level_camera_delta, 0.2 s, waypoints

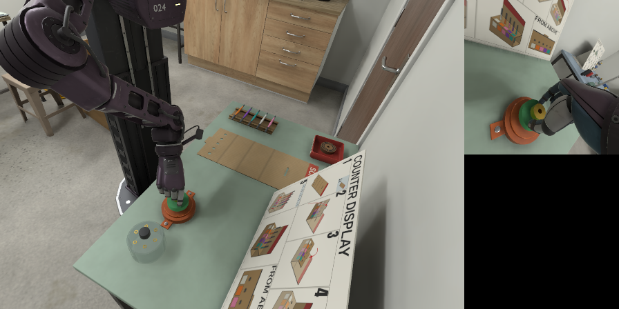R -85 535 379, -1 100 0, 22 0 -98, 21, tips 13 16 104, 13 62 106, 6 38 54, -8 35 48, -18 34 44. Base. Camera 598, 7 70 71, 99 -10 0

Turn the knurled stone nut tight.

R499500500500440499502t500499500i499502500m499499506r500500504l500500503 B500500500
